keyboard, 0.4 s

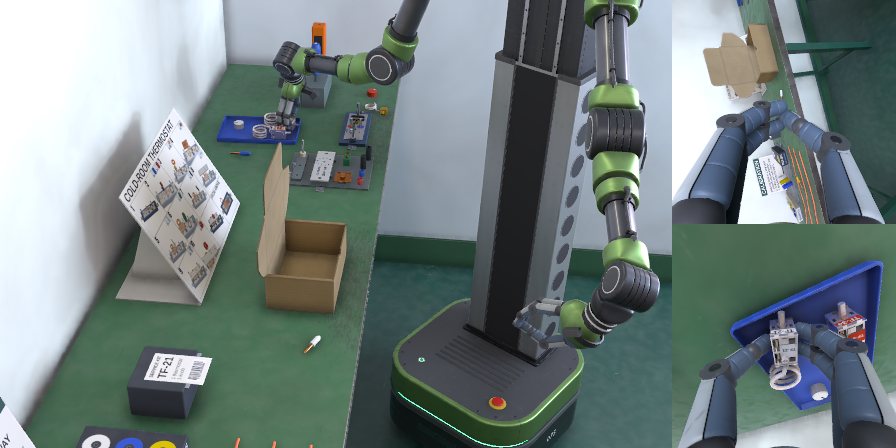R -139 1245 2487, -17 99 -4, -37 -10 -92, 21, tips 0 -20 145, 12 18 147, -12 18 147. L 359 1090 1341, -72 43 55, 26 90 -36, 0, tips 0 3 144, 12 -5 146, -12 -5 146. Base. Camera 2068, 0 54 84, 100 0 0

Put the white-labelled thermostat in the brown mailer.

R> a1 r19 x16 thumb 0 7 -3 index 0 -5 -2 middle 0 -5 -2
